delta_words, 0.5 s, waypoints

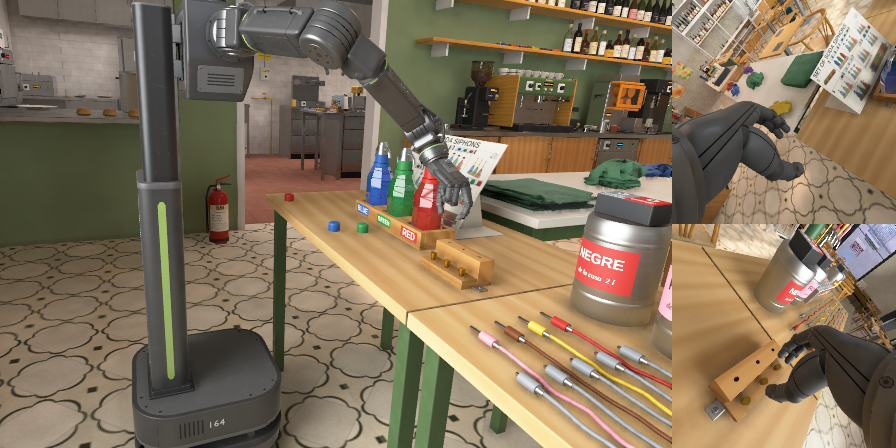R 267 235 956, 0 100 0, 65 0 -76, 39, tips 12 14 105, 20 65 105, 5 65 105, -8 34 56, -18 33 50. L -6 -82 1774, 0 100 -1, -100 0 5, 44, tips 13 -11 104, 20 -68 106, 6 -67 105, -9 -34 56, -18 -33 50. Base. Camera 1123, 1 28 96, 100 -5 0

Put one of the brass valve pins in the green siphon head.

R left 3 down 55 near 34 cw 17 open 1t500500500i500500500m500500500r500500500l500500500 L right 0t500500500i500500500m500500500r500500500l500500499 B500500500
